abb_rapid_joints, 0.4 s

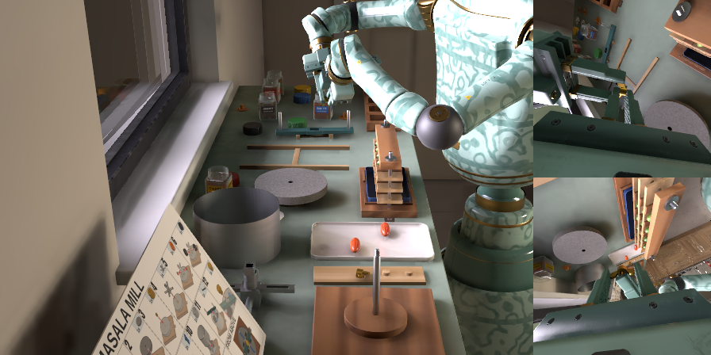R joints 72 66 -64 125 122 -67 7, 414 -151 228, 10 70 -71, -90 36 23, 41. L joints 72 11 -63 98 106 -83 -87, 423 -131 229, -10 -71 -70, 9 69 -71, 11. Torso joints 320. Base. Camera 1072 1487 774, -26 -88 -40, -95 29 -4
T_ROB_R: MoveAbsJ [71.7,66.2,-64.3,125.0,122.1,-67.3,6.6], vmax, fine, tool0;
T_ROB_R: g_MoveTo 40.9;
T_ROB_L: MoveAbsJ [71.8,10.5,-63.5,98.1,105.6,-83.0,-87.0], vmax, fine, tool0;
T_ROB_L: g_MoveTo 10.7;
Set_torso [319.6];
Set_base [0.0,0.0,0.0];

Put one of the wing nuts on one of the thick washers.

T_ROB_R: MoveAbsJ [71.7,66.2,-64.3,125.0,122.2,-67.3,6.6], vmax, fine, tool0;
T_ROB_R: g_MoveTo 32.0;
T_ROB_L: MoveAbsJ [71.8,10.5,-63.5,98.0,105.6,-83.0,-87.1], vmax, fine, tool0;
T_ROB_L: g_MoveTo 25.7;
Set_base [0.0,0.1,0.0];
